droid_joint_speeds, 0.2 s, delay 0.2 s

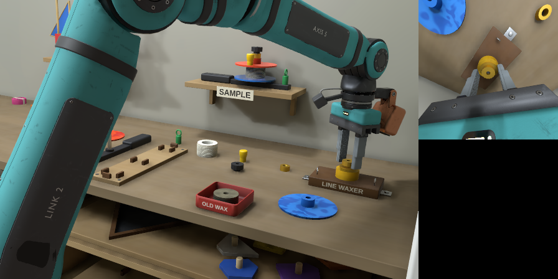R joints 6 20 86 0 74 16, 844 -84 63, -1 0 -100, 38 92 0, 41. Camera -42 -544 370, 67 69 -28, 72 -69 4

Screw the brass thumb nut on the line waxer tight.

[-0.01, 0.00, 0.00, -0.02, 0.01, -1.93, 0.62]
